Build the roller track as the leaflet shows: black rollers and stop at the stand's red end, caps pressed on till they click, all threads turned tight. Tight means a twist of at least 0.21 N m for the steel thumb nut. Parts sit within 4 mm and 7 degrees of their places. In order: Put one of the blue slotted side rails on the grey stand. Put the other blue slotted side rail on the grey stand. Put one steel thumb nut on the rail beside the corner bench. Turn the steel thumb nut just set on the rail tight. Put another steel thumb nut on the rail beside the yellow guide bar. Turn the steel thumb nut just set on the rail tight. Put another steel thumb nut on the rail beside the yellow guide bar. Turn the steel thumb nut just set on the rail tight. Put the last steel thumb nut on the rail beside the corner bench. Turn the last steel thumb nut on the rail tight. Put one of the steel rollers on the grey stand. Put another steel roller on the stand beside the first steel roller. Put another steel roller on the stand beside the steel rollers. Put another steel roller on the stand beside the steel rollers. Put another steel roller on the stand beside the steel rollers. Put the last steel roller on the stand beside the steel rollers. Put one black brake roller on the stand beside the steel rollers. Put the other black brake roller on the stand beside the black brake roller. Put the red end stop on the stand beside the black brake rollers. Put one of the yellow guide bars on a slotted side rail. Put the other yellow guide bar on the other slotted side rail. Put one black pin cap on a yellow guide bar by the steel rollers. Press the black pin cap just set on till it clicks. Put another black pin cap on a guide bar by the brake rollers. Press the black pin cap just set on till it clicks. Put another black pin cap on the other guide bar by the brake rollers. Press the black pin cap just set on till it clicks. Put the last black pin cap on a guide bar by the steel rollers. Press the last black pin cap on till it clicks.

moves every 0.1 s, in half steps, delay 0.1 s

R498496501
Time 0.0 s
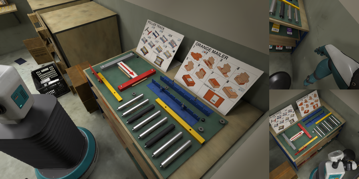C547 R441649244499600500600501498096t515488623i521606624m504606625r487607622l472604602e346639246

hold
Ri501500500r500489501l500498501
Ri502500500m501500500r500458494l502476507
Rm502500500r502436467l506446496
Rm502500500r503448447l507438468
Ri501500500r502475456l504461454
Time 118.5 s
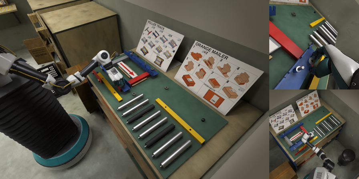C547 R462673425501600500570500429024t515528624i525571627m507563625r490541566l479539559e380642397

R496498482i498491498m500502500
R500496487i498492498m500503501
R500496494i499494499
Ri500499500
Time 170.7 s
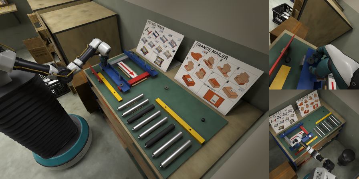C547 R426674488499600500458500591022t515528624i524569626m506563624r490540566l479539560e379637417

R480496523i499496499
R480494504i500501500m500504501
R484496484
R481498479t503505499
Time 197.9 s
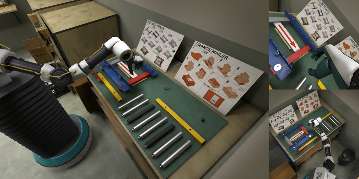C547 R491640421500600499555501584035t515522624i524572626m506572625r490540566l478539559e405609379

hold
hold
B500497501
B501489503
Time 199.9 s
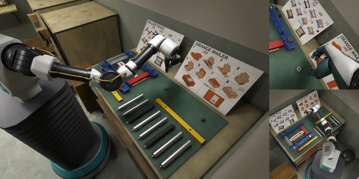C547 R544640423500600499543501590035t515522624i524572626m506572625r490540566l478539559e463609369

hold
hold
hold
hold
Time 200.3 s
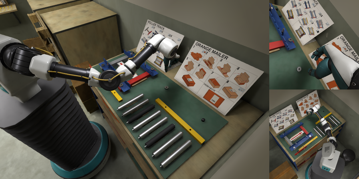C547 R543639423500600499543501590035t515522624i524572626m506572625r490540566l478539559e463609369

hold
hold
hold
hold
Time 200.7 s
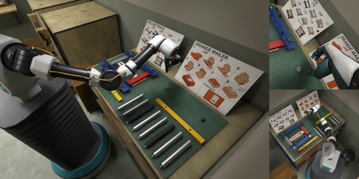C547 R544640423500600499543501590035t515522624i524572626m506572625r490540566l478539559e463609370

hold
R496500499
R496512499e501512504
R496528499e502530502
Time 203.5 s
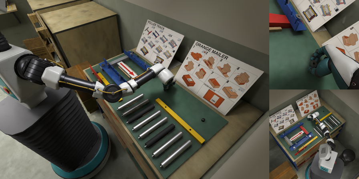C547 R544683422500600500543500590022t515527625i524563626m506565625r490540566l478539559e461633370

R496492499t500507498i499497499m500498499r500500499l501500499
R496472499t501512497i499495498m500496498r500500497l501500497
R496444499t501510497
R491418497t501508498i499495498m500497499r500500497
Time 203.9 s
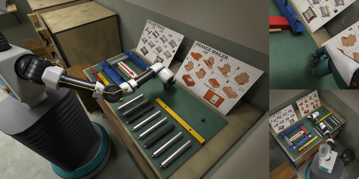C547 R545680422500600500543500590021t515528624i524563626m506565625r490540564l479539558e461632369

R485406497500494500500r500500497l501500498
R471414499500480500500l501501498
R458434503500464500500m500496499r500500497l501501498
R450458505500456500500t501508498r500500497l500500498
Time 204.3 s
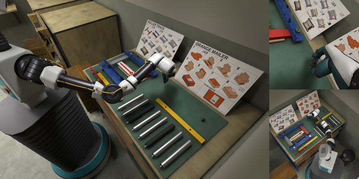C547 R541663422501600500534500594020t515529624i524562625m506565625r490540561l479540555e463627363

R448472507500452500500t501510498i499495499m500495498l500500498
R446480506500450502500r500501497l500500498
R446480508500450502500l500501498
R450482507500454500500t501510497
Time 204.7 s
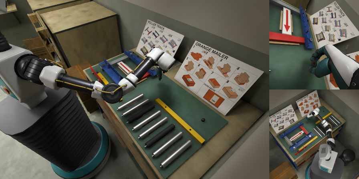C547 R530657424500600500499500600020t515529624i523562625m506565625r490541558l479540552e464624361

R454484506500460500500r499501499l500501499
R472490501500476500500
R488494500t501508498i500496499r499502499l500501499
R496496499500498502500t501506499i500497499m500497499l500501500
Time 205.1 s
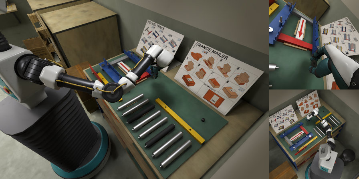C547 R523655425501600500476500597019t515529624i523562625m506565625r490542556l478541551e465623362

hold
hold
Rt501507498 B500500501
B502500508
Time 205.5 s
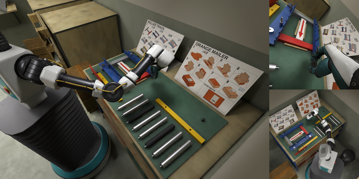C547 R523655425500600500475500597020t515528624i524562625m506565625r490543556l478542551e465623363

B505501520
B508502535
B511503547
B514503558
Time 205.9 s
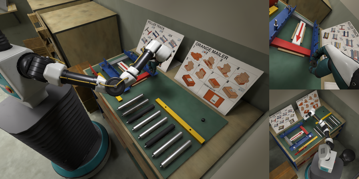C547 R520655441500600500468500595020t515529624i524562625m506565625r489543556l478542551e467623372

B516503566
B517504571
B518504572
B517504570
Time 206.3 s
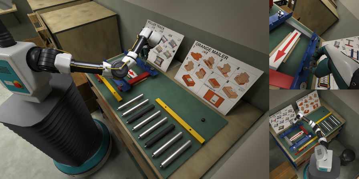C547 R507656483500600500449500586020t515529624i524562625m506565625r489543556l478542551e468623403

B515504565
B514504557
B511503546
B508502534
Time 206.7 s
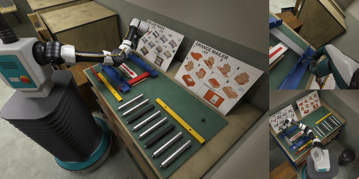C547 R487655519500600500434500575020t515529624i524562625m506565625r489543556l478542551e464623434

B505501520
hold
hold
hold
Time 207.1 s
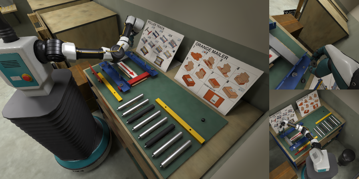C547 R481655527500600500430500572020t515529624i524562625m506565625r489543556l478542551e461623444

hold
hold
hold
hold
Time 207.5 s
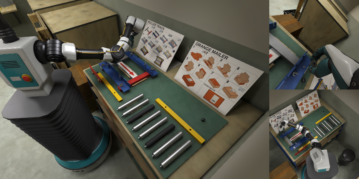C547 R481655527500600500430500572020t515529624i524562625m506565625r489543556l478542551e461623444

hold
R496514494501500498500
R494534494503500497500
R494546492
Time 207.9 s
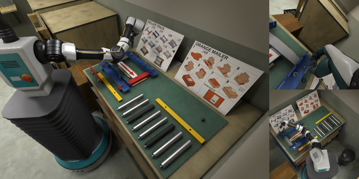C547 R481658527501600500430500572020t515529624i524562625m506565625r489543556l478542551e461624444

R496546492
R496544494501500498500
R495536496
R495518496
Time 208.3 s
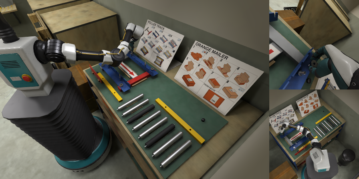C547 R480668526502600501430500572020t515529624i524562625m506565625r489543556l478542551e461627441

hold
hold
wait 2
R500498500
R501500503501500503500
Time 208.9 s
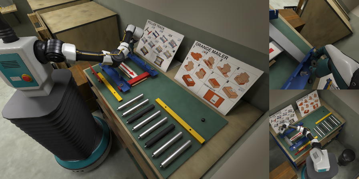C547 R480670526502600501430500572020t515529624i524562625m506565625r489543556l478542551e460628440

R499502502
R498502499
R499504497
R499504497
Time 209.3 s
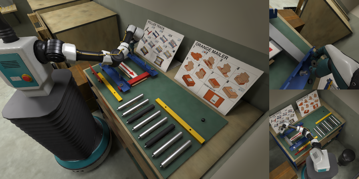C547 R480671527501600502430499572020t515529624i524562625m506565625r489543556l478542551e459629442

R497504497
R497502497
Rt502506499m500496498
hold
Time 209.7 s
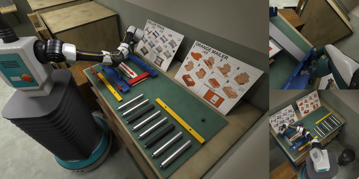C547 R480673527501600502430499572020t515529624i524562625m506565625r489543556l478542551e459629442

hold
R499496497498500499500t500503499i500498499m500498499
R498496499496500501500t499500500i500499500m500500501
R494496494t499497500i500502500m500502500
R489496490t499500500i499500500m500499500
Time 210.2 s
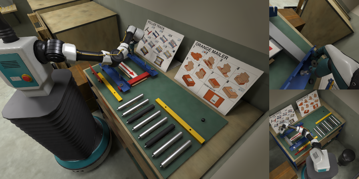C547 R481673527501600500430500572020t516529624i524562625m506566625r489543556l478542551e458630444

R487496489t500501500m500499500
R486494493t500502500i500499500
R489494494
Ri500503500m500499500r500499501l500499501
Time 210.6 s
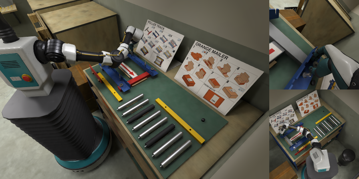C547 R478673526501600500430501572020t516529624i523562625m506566625r489543556l478542551e460630440

Rr500499502
Ri501505500
R497496497l501500501
R505496491499498502500
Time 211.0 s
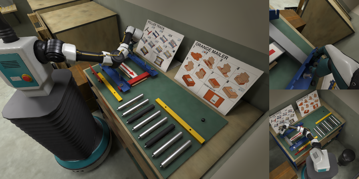C547 R478673525501600500430501572020t516529624i523564625m506565625r490542558l478541552e460629440

R513494488i501503501
R514494496
R514496509i500500501m500496499
R515498516i500498500m499493498
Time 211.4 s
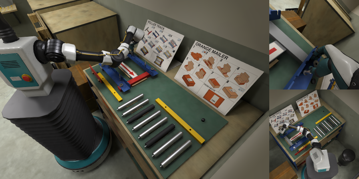C547 R480673525499600499430500571024t516529624i525567626m507570627r490542558l478541553e460629441

R518498515m499493497
R520496509m499493497
R521496507i499497499m500494498
R515496512i498494498m500499500
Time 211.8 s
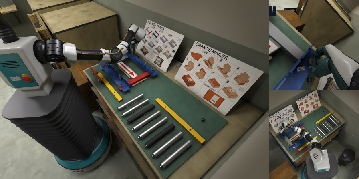C547 R484673528499600499430500571023t516529624i526570626m506564624r490542558l478541553e456628450

R501496520i497491498m500502501
R479494518i498491498m500503501
R461494509i499497499r500500501l500500501
R472496490i500501500r500499504l500499504
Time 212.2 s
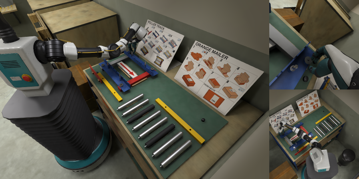C547 R484673532499600499430500571019t516529624i523563625m506564624r490542558l478541553e452627457

R490496473502500501500t501500500i501503501m500501501r500499505
R492496469r500499503l501499503
R482496472t506502500
R471496485t507503500
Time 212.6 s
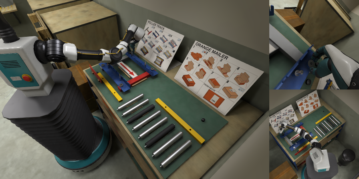C547 R481673529500600500430500571023t511527624i524565625m506565625r490541563l478540557e456630448

R467496497t507505500
R479494493t505507499
R498494482t502509499
R512496477
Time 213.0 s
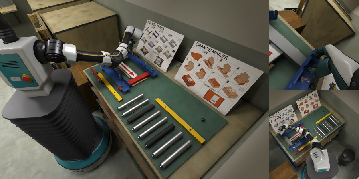C547 R477673527500600500430500571024t518526625i524565625m506565626r490541563l479540557e458630442

R520496480t499503499
R519496494t497498500
R516496510t497497500m500497499
R515498516m500494497
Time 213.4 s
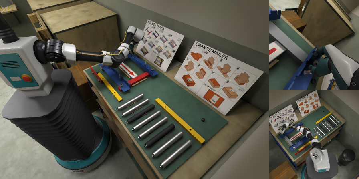C547 R480673525499600500430499571021t518532624i524565625m506570627r490541563l479540557e460629441

R516498514m500493497
R519496511m500493497
R523496508
R516496514i498495499m500499500
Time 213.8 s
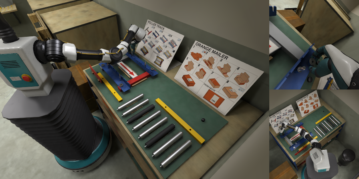C547 R483673528499600500429499571023t516529624i525570626m506564624r490541563l479540557e456628450

R503496520i498492498m500502501
R477494517i498492498
R459494509i500498500m500502501r500500501l500500501
R472496490i500501501r500500502
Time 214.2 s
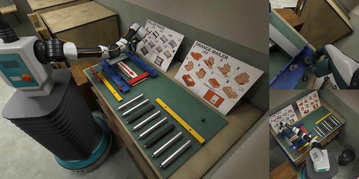C547 R484673533499600500430499571020t516529624i523564625m506564624r490541563l479540557e452627457

R490496473t501500500i501502501l500500502
R492496469t504502500
R484496473t506502500r500500501
R471496485t506503500
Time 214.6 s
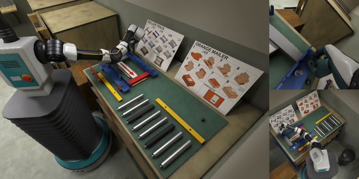C547 R481673529500600500430500571024t511526624i524565626m506565625r490541564l478540559e456630448

R466496494t506504500
R479494493t505507499
R498494482
R512496477t501507499i500501500
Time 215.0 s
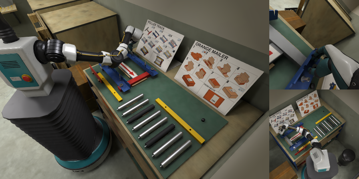C547 R477673527500600500430500571025t517525625i524564625m506565625r490541565l478540559e458631442

R520496480t499503500
R518496496t497499500
R516496510
R515498516t498497500m499495499
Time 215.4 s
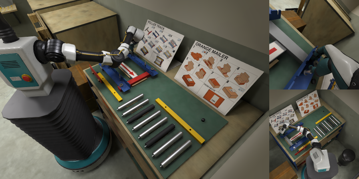C547 R480673525499600500430499571021t517531624i524565626m507570626r490541565l478540559e460629441

R518496515m499494498
R521496512m499493498
R523496508
R514496514i499494499m500499500
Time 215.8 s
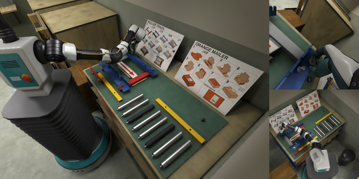C547 R484673528499600500429499571024t515528624i525570626m506564625r490541565l478540559e456628450

R501496520i499492498m500502500
R477496517i499492498m500503501
R461494509i500498499l501499500
R472494490i500501500
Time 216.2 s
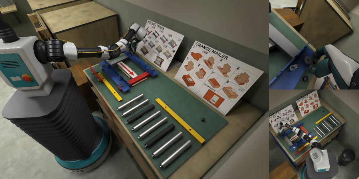C547 R484673532499600500430499571021t515528624i524564625m506565625r490541565l478540559e452627457

R490494473i500502501r500500501
R494496468t504503500i500502501
R484496473t506503500
R471496487
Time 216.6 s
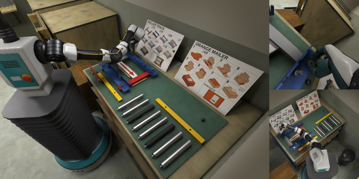C547 R481673529500600500430500571024t511526624i524565625m506566625r490541566l479539559e456630448

R465496496t506505500
R478496490t505507499
R499496480t503509499
R514496478t501507499
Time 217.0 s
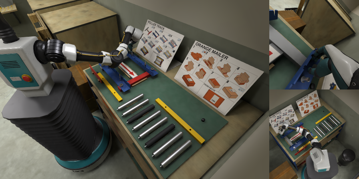C547 R477673527500600500430500571025t517526625i523565625m506566625r490541566l479539559e458631442

R520496480t498501500
R518496496t497498500i501500500
R515496512t497497500m500497499
R515498518m500494498
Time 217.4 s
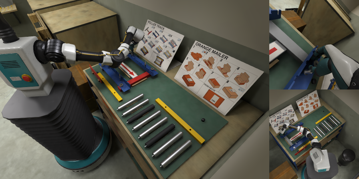C547 R480673525499600500430499571022t517531624i524565625m506570627r490541566l479539559e460629441

R516496514m500493498
R520496509i499499500
R521496507m500495498
R511496510i498494499m500499500
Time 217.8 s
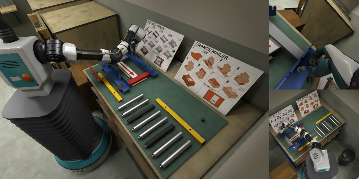C547 R483673528499600500429499571023t515529624i525570626m506564625r490541566l479539559e456628450

R499496515i498492498m500502500
R495496509i499493498m500503501
Ri500495499
Ri501500500
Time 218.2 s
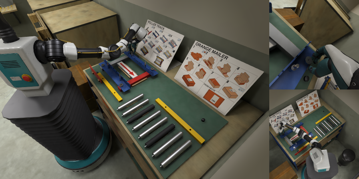C547 R485674531499600500430500571020t515529624i523564625m506565625r490541566l479539559e453627456

R495494496i501502500
Ri500503500
hold
R494496498
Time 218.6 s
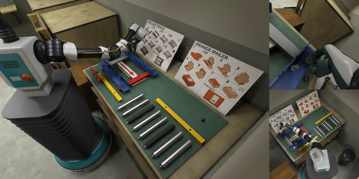C547 R485674531499600500430500571021t515529624i524565625m506565625r490541566l479539559e453627456

R479494505
R465494509501502498500l500500501
R475496493
R492496476
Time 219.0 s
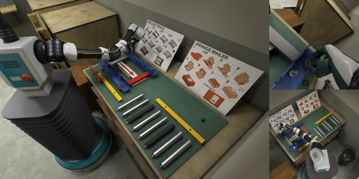C547 R482673533500600500430500571024t513527624i523566625m506565625r490541566l479539559e453629454

R492496469t506503500
R484496473t507504500
R472496484t508504500
R466496494t507506499
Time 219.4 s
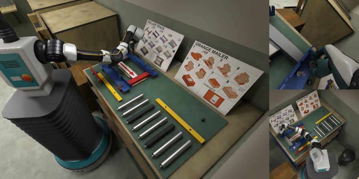C547 R480673528501600500430500572026t511524625i523566625m506565625r490541566l479539560e457630445

R480496491t506508499
R500496481t502509498
R515496476t500507499i501500501
R523496478t497500500
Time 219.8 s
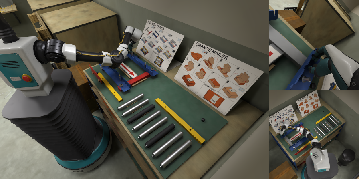C547 R477673526500600500430500572021t519530624i523566625m506565625r490541566l479539560e459630440

R521496495t496497500
R516496510t497496501i500499500
R515498516m500494499
R516498514m499493498
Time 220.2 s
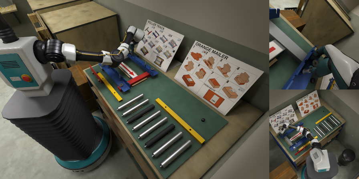C547 R481673526500600500430500571024t516529624i524566626m507571626r490541566l479539560e459629442

R520496509m499493498
R523496508i499497499m499494498
R516496514m500498500
R501496520i498492498m500501501
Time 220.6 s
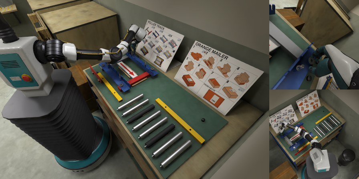C547 R485673529499600500430499572024t515528625i525572627m506563624r490541566l479539560e455628451

R476496519i498492498m501503501
R458496511i499497499
R471494492i500501500
R490494473i501502501
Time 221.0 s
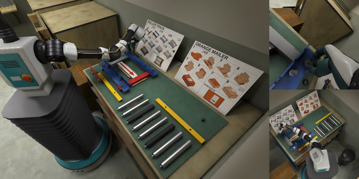C547 R482674533500600500430500572022t514527625i523563625m506565625r490541566l479539560e453629454

R492496469t505503499
R484496473t506504499
R471496485t507505499
R465496496
